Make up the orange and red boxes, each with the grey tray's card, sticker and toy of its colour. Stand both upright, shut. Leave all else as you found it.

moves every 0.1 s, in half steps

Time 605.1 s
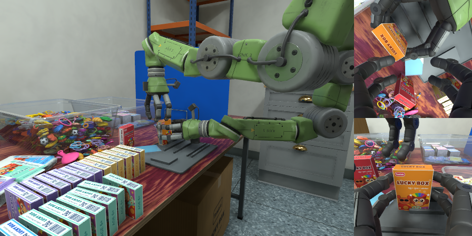C512 R492553449413514548548499588059t518463646i518538647m482537647r482463647e623538421 L485541436503600494542493410056t518535634i518463636m482464635r482536636e530492380

L477500469504500504500t500500501i500501500
L471518465506500506500t500500501
L469532467508500506500t500501501
Re498498500 L475546475508500508500e501552478
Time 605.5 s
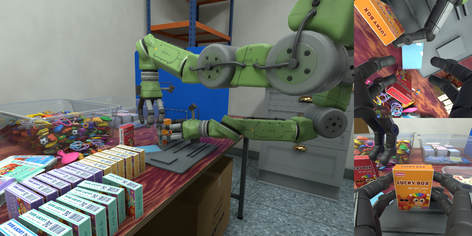C512 R492553448413514548548498588059t518463646i518538647m482537647r482463647e623538421 L479545430499600499543499410055t518535636i518464636m482464636r482536636e529497375

L482556486508500508500e506552482
Re500502500 L490560494506500506500e508548484
L496558498506500506500
L500550500
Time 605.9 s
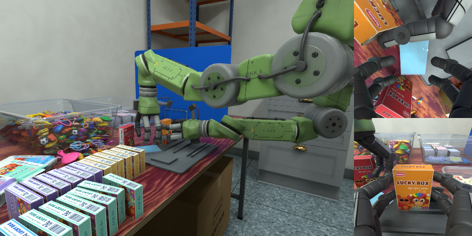C512 R492553448413514548548498588058t518463646i518538647m482537647r482463647e623538421 L476558429495600503543505410056t518536636i518464636m482464636r482536636e531507371

L500542500
L500530500
L500520500
L500510500
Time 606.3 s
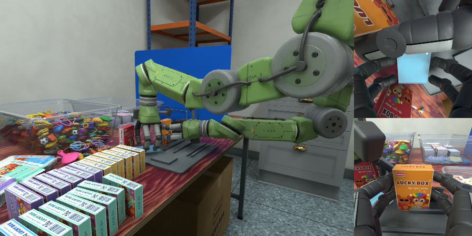C512 R492553448413514548548498588058t518463646i518538647m482537647r482463647e623538421 L476564429494600503543505410056t518536636i518464636m482464636r482536636e531510370

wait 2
L502498498
hold
L502500498
L502502498
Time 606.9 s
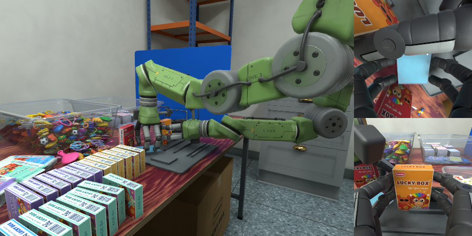C512 R492553448413514548548498588058t518463646i518538647m482537647r482463647e623538421 L476565429494600503543505410056t518536636i518464636m482464636r482536636e531510370

L502504498
L502504498
L500502498
L500502498
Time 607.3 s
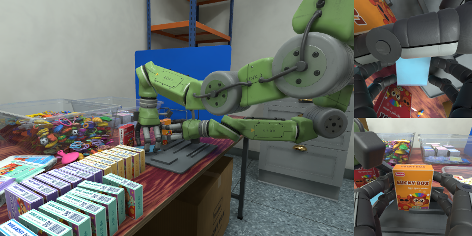C512 R492553448413514548548498588058t518463646i518538647m482537647r482463647e623538421 L476566428494600503543505410056t518536636i518464636m482464636r482536636e532511370

hold
hold
L502502500t500498498i500503496m500503496r500497496
L502504500498500500500t500495495i500505494m500505495r500495494
L500504500i500505495m500505495r500495495
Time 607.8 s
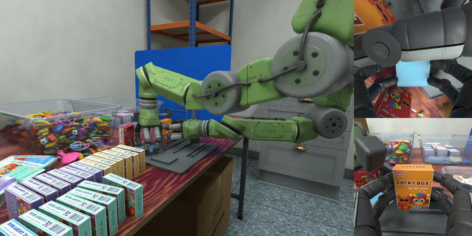C512 R492553448413514548548498588059t518463646i518538647m482537647r482463647e623538421 L476566428495600502543504410049t518533632i518467632m482467632r482533632e531511370

L500502500m500500499r500500499
Lm500500501r500500501
Lt500497499
Lt500499502i500504498m500505498r500495498
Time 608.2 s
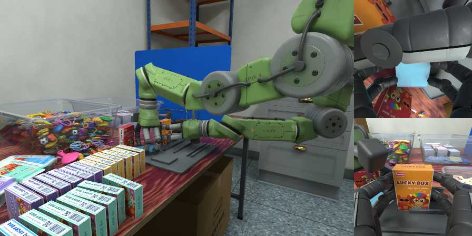C512 R492553448413514548548498588059t518463646i518538647m482537647r482463647e623538421 L476567429495600502543504410051t518533631i518467631m482466632r482534632e531511371

Lt500497502i500508498m500508497r500492497
Lt500496501
Lm500507498
Lt500496499
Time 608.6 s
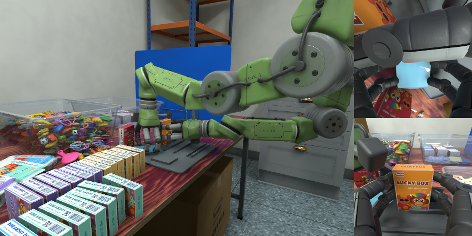C512 R492553448413514548548498588059t518463646i518538647m482537647r482463647e623538421 L476567429495600502543504410049t518533633i518468631m482468630r482533632e531511371

hold
hold
hold
L502494498
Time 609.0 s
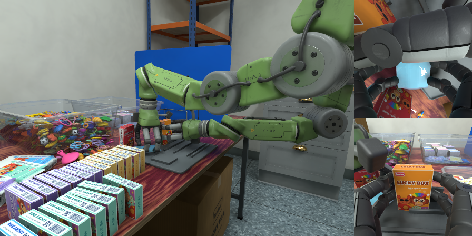C512 R492553448413514548548498588059t518463646i518538647m482537647r482463647e623538421 L476567429495600502543504410049t518533633i518468631m482468630r482533632e531511371

L502486498
L502474496
L502464496
L502454496
